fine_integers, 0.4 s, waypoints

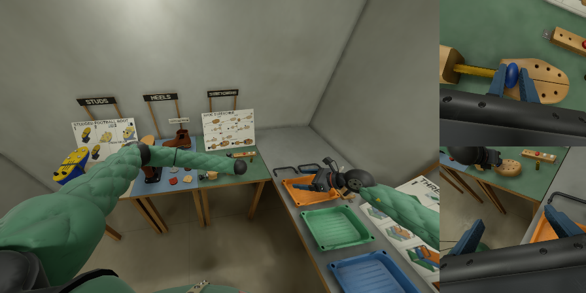R 618 -315 241, 44 63 -64, 82 -57 0, 104. L 803 38 56, 61 29 -74, 43 -90 0, 23. Base. Camera 145 7 824, 74 11 -66, 14 -99 0
61825,-31536,24067,-22540,-11720,-10529,10395,80331,3766,5572,-27197,-6196,-10532,2264,0,0,0

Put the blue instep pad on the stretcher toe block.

61829,-31542,24070,-22537,-11718,-10532,10395,80262,3779,5400,-27199,-6404,-10348,3764,-3,-3,-6
